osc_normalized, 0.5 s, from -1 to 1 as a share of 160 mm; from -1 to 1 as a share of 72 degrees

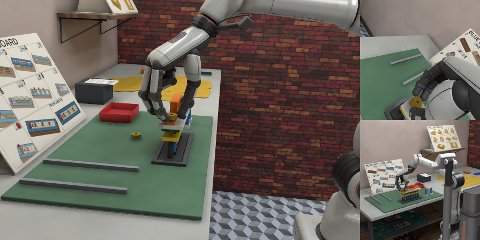R 542 101 132, -1 0 -100, 88 47 -1, 24, tips 21 43 176, 34 88 177, 9 90 177, -14 60 79, -31 59 72. Base. Camera 439 895 368, 10 -95 -30, -99 -12 4

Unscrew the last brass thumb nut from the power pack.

[0.000, 0.010, -0.002, 0.006, -0.001, -0.467, 0.62, -0.001, -0.007, 0.000, 0.000, 0.006, 0.006, 0.000, 0.008, 0.000, 0.007, -0.006, 0.014, -0.011, -0.004, 0.008, 0.000, 0.000, 0.000]
